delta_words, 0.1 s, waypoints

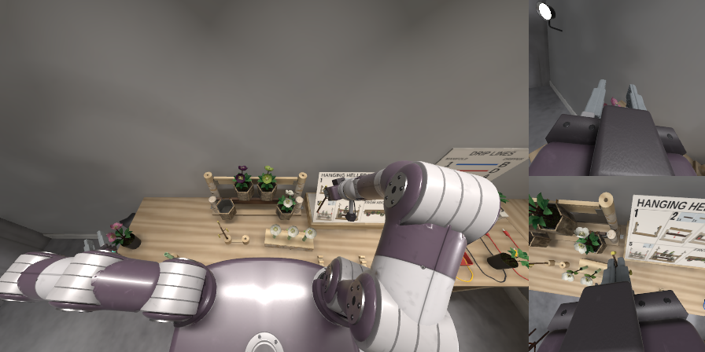R 260 603 390, -13 87 48, 96 0 27, 5. L -676 709 242, -64 0 77, 76 -16 63, 40. Base. Head 0 52. Camera 1812, 0 78 62, 100 0 0

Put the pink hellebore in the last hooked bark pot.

R left 2 away 4 tipaway 0 close 5 L left 2 down 2 away 4 tipaway 0 B501500500 E501499
